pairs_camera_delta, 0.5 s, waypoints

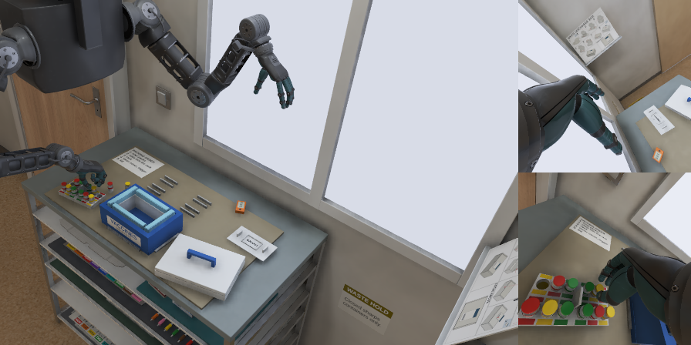R -621 45 1813, -8 78 62, 72 -39 58, 19, tips 14 30 124, 24 64 125, 6 65 126, -10 43 56. L 36 -240 1554, -11 79 60, -77 -45 45, 96, tips 15 12 123, 21 -106 124, 4 -106 125, -13 -107 122. Base. Camera 1270, 11 -79 -60

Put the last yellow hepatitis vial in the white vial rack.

R: position x=+62 y=-20 z=+14 rotation rx=+1.8 ry=-16.6 rz=-12.0 grip=+9 thumb thumb_x=+0 thumb_y=-5 thumb_z=+0 index index_x=+0 index_y=+4 index_z=+0 middle middle_x=+0 middle_y=+4 middle_z=+0 ring ring_x=+0 ring_y=-2 ring_z=+9 | L: position x=+0 y=+0 z=+0 | base forward=+0 left=+0 turn_left=+0.0
